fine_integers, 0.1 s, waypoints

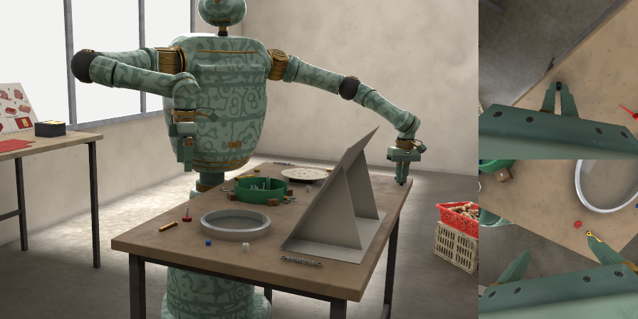R 375 -331 152, -1 0 -100, 95 -32 -1, 110. L 497 507 20, -1 0 -100, -42 -91 0, 11. Base. Camera 1604 -1014 458, -80 57 -21, 58 82 2
37510,-33134,15224,-25516,-18271,168,11000,49686,50706,2005,30680,-6746,-169,1124,0,0,0

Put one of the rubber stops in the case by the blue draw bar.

37520,-33163,15234,-25538,-18219,129,11000,49708,50725,2271,30592,-6797,-167,1021,-29,7,7
